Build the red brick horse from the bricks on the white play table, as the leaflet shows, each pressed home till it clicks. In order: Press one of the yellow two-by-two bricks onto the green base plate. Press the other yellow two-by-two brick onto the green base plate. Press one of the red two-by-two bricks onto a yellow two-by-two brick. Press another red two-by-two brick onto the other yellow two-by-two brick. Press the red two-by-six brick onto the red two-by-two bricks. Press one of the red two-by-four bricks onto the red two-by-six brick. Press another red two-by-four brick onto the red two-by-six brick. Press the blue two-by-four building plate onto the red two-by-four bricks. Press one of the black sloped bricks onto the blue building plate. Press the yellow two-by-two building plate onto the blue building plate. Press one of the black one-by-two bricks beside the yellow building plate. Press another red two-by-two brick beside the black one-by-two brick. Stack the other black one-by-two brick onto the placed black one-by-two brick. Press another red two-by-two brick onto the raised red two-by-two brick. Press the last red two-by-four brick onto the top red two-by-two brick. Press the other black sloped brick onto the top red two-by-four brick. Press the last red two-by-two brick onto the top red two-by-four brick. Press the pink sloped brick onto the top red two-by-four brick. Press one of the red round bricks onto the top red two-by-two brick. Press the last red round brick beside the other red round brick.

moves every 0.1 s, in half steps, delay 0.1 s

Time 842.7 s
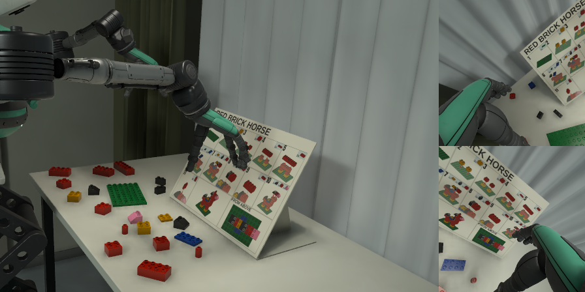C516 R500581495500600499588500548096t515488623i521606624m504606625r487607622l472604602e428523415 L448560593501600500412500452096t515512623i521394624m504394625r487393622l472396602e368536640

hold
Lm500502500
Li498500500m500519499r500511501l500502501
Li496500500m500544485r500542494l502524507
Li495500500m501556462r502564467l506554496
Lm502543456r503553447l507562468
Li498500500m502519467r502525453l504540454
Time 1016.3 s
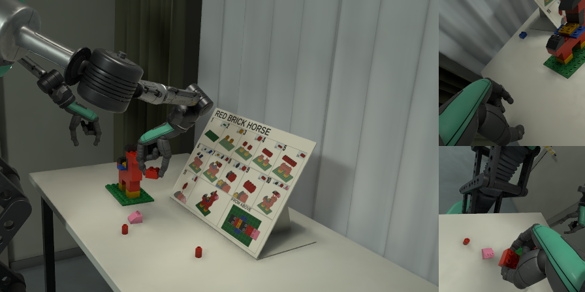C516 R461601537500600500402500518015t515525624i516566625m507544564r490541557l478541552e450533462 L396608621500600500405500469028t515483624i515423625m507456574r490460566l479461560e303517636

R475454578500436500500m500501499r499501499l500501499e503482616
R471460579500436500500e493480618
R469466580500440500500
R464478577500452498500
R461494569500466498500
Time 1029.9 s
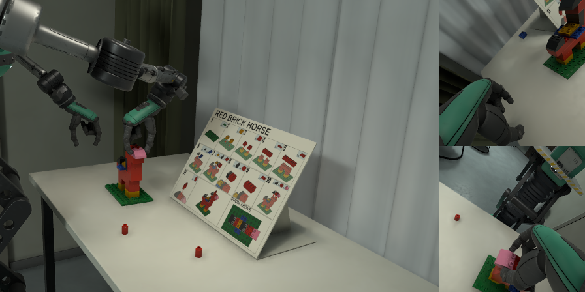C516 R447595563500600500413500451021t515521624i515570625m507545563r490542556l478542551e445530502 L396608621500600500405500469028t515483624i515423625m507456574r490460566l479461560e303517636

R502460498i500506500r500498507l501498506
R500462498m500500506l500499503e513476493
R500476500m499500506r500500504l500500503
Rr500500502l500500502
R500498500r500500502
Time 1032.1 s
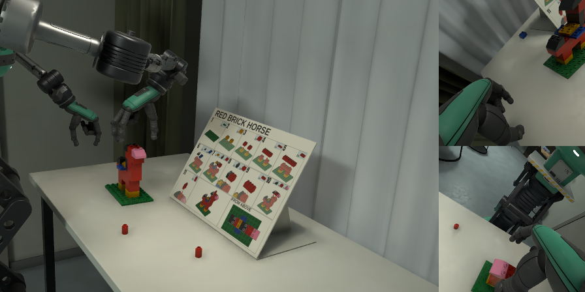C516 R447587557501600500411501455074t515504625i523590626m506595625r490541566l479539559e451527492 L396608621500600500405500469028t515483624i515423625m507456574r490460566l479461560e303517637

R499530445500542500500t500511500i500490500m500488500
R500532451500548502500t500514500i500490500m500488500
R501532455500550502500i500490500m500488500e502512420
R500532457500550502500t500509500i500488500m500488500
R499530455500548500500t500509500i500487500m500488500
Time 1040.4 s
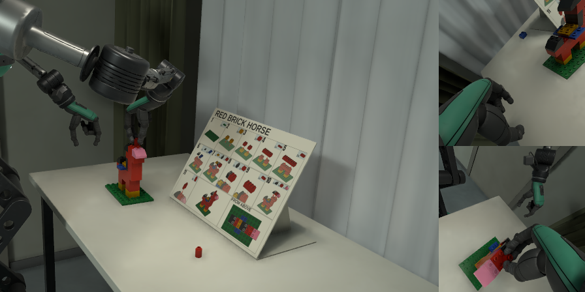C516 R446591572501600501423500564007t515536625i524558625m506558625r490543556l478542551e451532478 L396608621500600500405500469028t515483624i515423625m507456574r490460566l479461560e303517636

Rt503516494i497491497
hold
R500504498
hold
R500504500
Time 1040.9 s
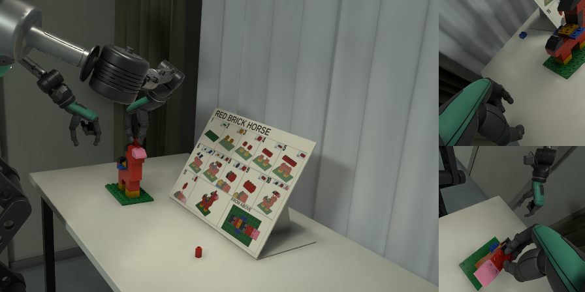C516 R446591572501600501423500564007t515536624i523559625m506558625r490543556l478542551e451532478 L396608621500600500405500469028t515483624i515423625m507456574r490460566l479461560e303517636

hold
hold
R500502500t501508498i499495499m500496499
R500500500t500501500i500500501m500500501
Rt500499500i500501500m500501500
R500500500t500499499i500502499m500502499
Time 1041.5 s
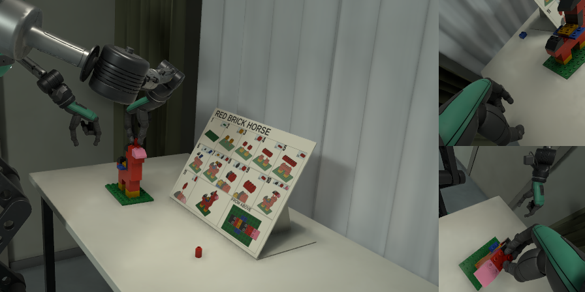C516 R446591572501600501423500564008t515535625i523559626m506558626r490543556l478542551e451532478 L396608621500600500405500469028t515483624i515423625m507456574r490460566l479461560e303517636

Rt500498499i500502499m500502499
Rt500498500i500503500m500503500
Rt500491500i500509500m500509500r500498504l500499503
R500496500t500492500i500507500m500508500
R500490500t500494500i500504500r500498507l501498506
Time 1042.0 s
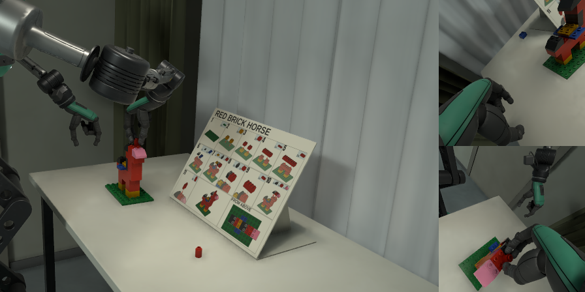C516 R446591572501600501423500564021t515529624i523566625m506565625r490542557l478541552e451532478 L396608621500600500405500469028t515483624i515423625m507456574r490460566l479461560e303517636

R500484498m500501500r500500504
R503476495r500500504l500500503e507482494
R509468486l500500502
R526474456498502500500r500500502l500500502
R544490426498506500500
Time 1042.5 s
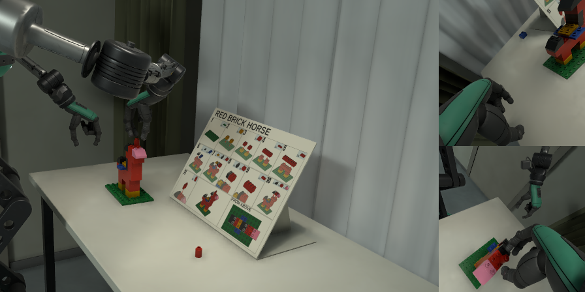C516 R446586571501600501423500564027t515525624i523568626m506568625r490541563l478540557e452529476 L396608621500600500405500469028t515483624i515423625m507456574r490460566l479461560e303516636

R555510407500508500500r500499501
R559526400500512502500t500503500i500497500m500498500r500499502l501500501
R559538398500514502500i500498500m500499500r500499501e486498419
R558542403500514500500t501508498i500495499m500496499r500500499l500500499e483494428
R558544405498514500500t500501500i500499500m500499500r499500500l500499500e481498438
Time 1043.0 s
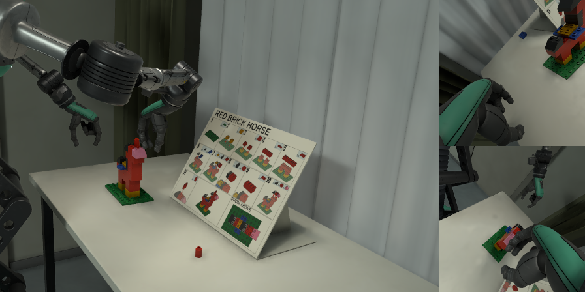C516 R461590547500600501429500571024t515527624i523566626m506566625r490540566l479539559e451529455 L396608621500600500405500469028t515483624i515423625m507456574r490460566l479461560e303517636

R558546403498514500500t500506499i500496499m500497499r500500499l500500499e478500443
R558550403500514500500t499498501i500501500m500500501r500500501l500500501e480500453
R558550405500514500500
R558550405500514500500
R556552405500514500500
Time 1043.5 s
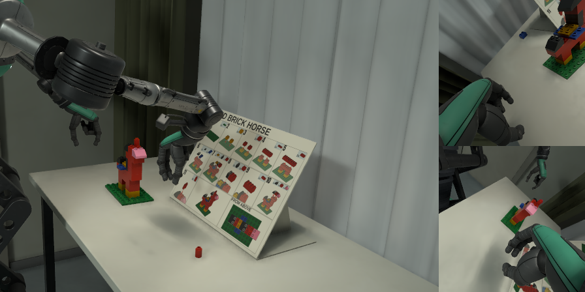C516 R476602521500600501439500579019t515530624i523564625m506565625r490540566l478539559e445529441 L396608621500600500405500469028t515483624i515423625m507456574r490460566l479461560e303516636

R557554407500514500500t500499500
R556556411498514500500
R548552423498510498500
R536548438500506498500
R525540460
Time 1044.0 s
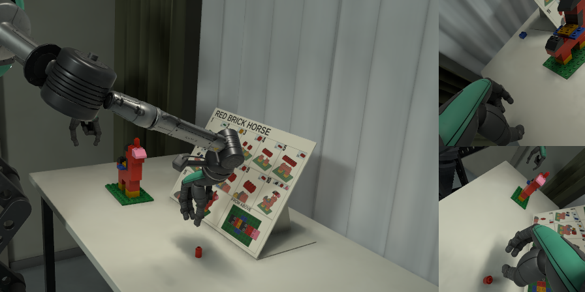C516 R492618494500600500450500586021t515529624i523565625m506565626r490540566l478539560e442534440 L396608621500600500405500469028t515483624i515423625m507456574r490460566l479461560e303516636

R512530479e506510519
R505514493
hold
R500500500
hold
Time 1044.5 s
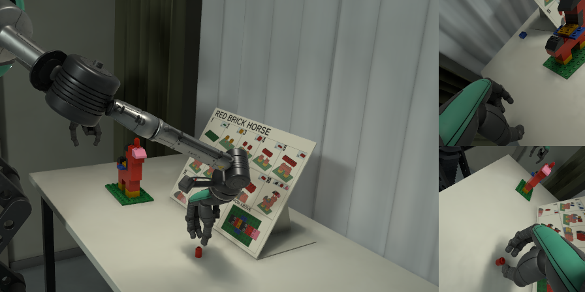C516 R494623490500600500450500587021t515529624i523565625m506565626r490540566l478539560e443535443 L396608621500600500405500469028t515483624i515423625m507456574r490460566l479461560e303517636

hold
R500516500
R500530500
R498534500
R498528500t500503500i500498500m500497500
R500518500t500505500i500496500m500494500
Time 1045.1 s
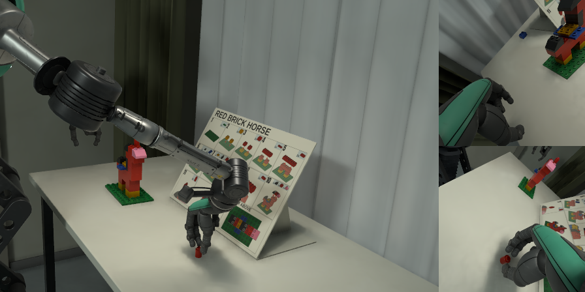C516 R494629490500600500450500587021t515529624i523565625m506565626r490540566l478539560e443538446 L396608621500600500405500469028t515483624i515423625m507456574r490460566l479461560e303517636

hold
R500502500t500504500i500496500m500494499
Rt500504500i500496500m500494499
R500500500t500502500i500496500m500499500
Rt500499500i500496500
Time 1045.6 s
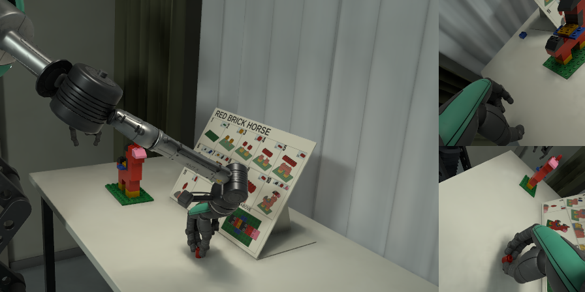C516 R494631490500600500450500587010t515533625i523559625m506558626r490540566l478539560e443539448 L396608621500600500405500469028t515483624i515423625m507456574r490460566l479461560e303516636

Rt500504499i500499500m500498499
Rt501510497i499497499m500494498r500500498l501500498
R500498500t501514496i499497498m500493497r500500497
R495484505t501512496i499496498l501500497
R489468515i499495498m499494497r500500497l501500497
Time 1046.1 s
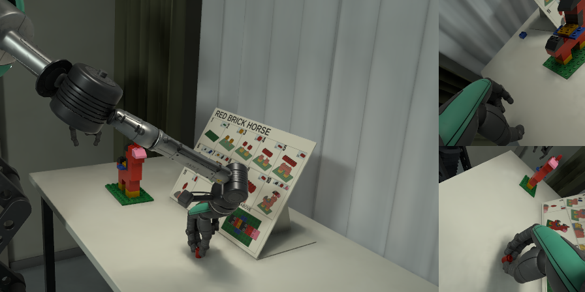C516 R494631490500600500450500587008t515535624i523559625m507557626r490540564l479539558e443539448 L396608621500600500405500469028t515483624i515423625m507456574r490460566l479461560e303517636

R474450532500498500500r500500497
R457438551502496500500t501511497l500500498
R444432568504492499500r500500497l500500498e496466462
R440432575506488501500t501512496i499494498m500493497l500500498e501470475
R437436580508486500500t501514496i499493498r500501497l500501498e504478487
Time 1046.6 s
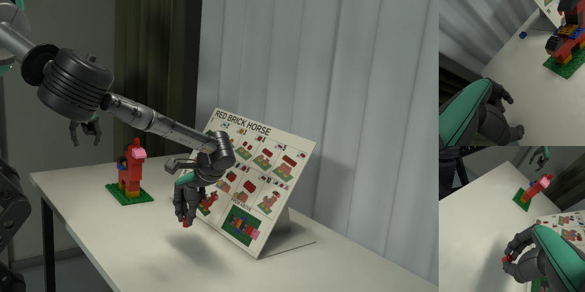C516 R483614505501600502445498584008t515535624i523559625m506557625r491540559l479539554e442531437 L396608621500600500405500469028t515483624i515423625m507456574r490460566l479461560e303517636

R435440582508486500500t501516495i499492498m500492497l500501498
R435438582508486500500t501513496i499494498m500493497r499501498
R435440582508484500500t501511496r499501498l500501498
R435442582508484500500t500510497i499495498m499493497
R435444584508486500500r500501499l500501499
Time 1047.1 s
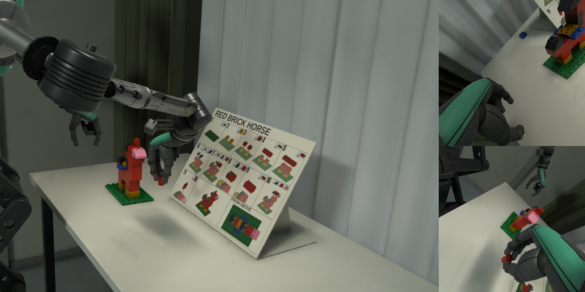C516 R467599526501600509435494576008t515535624i524558625m507557626r490541557l478541551e443529437 L396608621500600500405500469028t515483624i515423625m507456574r490460566l479461560e303517636

R436446586509486502500m499494497r500502499e519498535
R436448586509486502500
R436454588506486501500
R439462590506486501500
R450478586506490501500
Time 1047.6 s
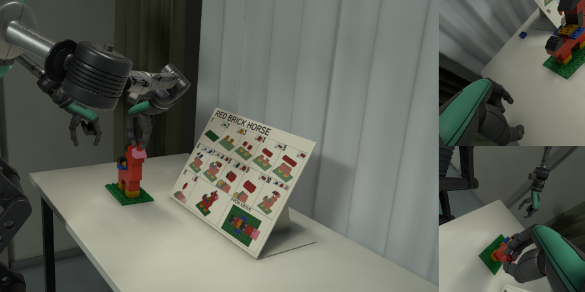C516 R450586550499599516426488566008t515535624i524558625m506556625r490543556l478542551e448529448 L396608621500600500405500469028t515483624i515423625m507456574r490460566l479461560e303517636

R462494573e510510559
R476508552502498502500t501512496e507508545
R490514531t501514495i499494498m500493497
R497512515502500500500t501512496i499495498m500494497
Rt501511497
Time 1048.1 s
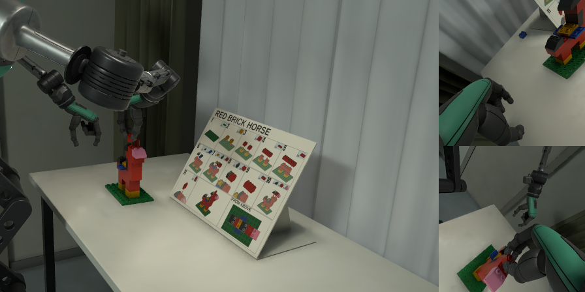C516 R442586565497598518424486563007t515535624i524558625m506557625r490543556l478542551e450533462 L396608621500600500405500469028t515483624i515423625m507456574r490460566l479461560e303517636

hold
hold
R502510510500500502500
R502518520
R502516518
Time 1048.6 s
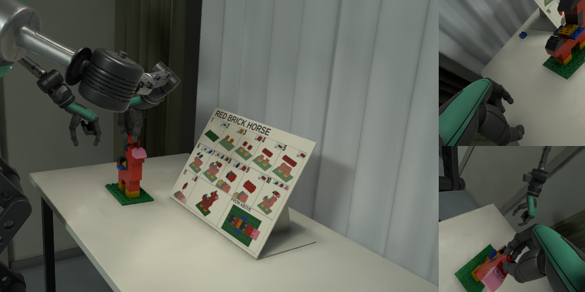C516 R442588566497598518424486563008t515535624i524558625m506556625r490543556l478542551e450533463 L396608621500600500405500469028t515483624i515423625m507456574r490460566l479461560e303517636

R500510510
R499508506
R501506504500500500500
R500504502
hold
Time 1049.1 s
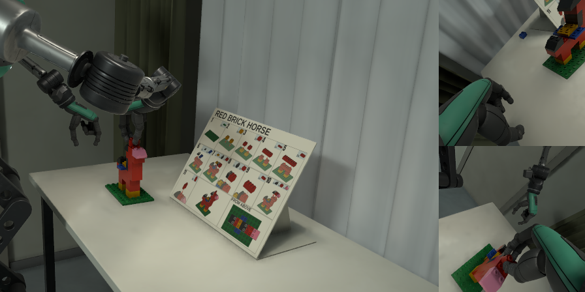C516 R442590569496598518424486563008t515535624i524558625m506556625r490543556l478542551e450535467 L396608621500600500405500469028t515483624i515423625m507456574r490460566l479461560e303517636

Rt500512496
Rt500514495i499494498
Rt501516494i499493498m499493497
R500500502
R499498504
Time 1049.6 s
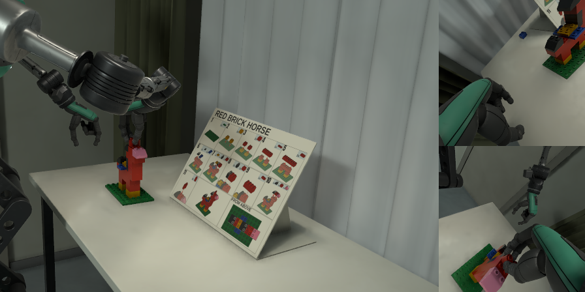C516 R442590569497598518424486563007t515536624i524558625m506557625r490543556l478542551e450535466 L396608621500600500405500469028t515483624i515423625m507456574r490460566l479461560e303517636

Rt500512496i498493498m500493497
R501500504498500500500t500510497i498494498m500494498
R499500504489500498500
R499502506481500496500
R500502508479500496500
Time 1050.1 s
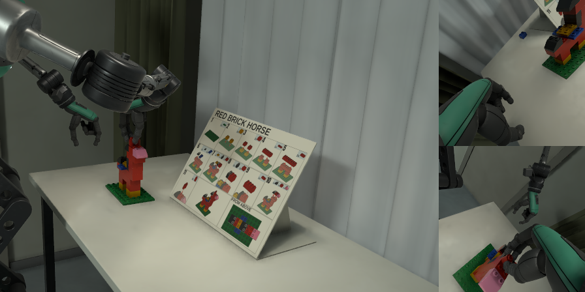C516 R442590570497599513424489564007t515535624i523559625m506557626r490543556l478542551e450534469 L396608621500600500405500469028t515483624i515423625m507456574r490460566l479461560e303517636

R499504506479500496500t501511497
R499506504487500496500m500494497
Rt501513496i499494498m500493497
R500508500498500500500t501515495i499493498m500493497
Rt501516495
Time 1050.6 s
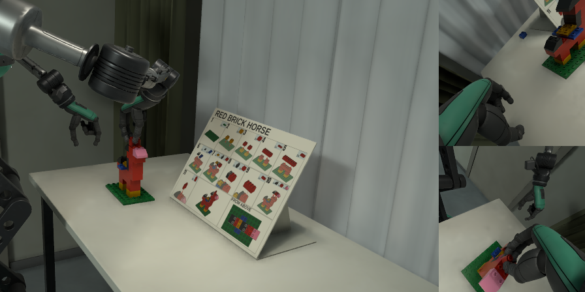C516 R442590571500600501423499564007t515535624i523558625m506556625r490543556l478542551e451532475 L396608621500600500405500469028t515483624i515423625m507456574r490460566l479461560e303517637

hold
Ri499493497
R502506500
R500500500
R498494498502500500500
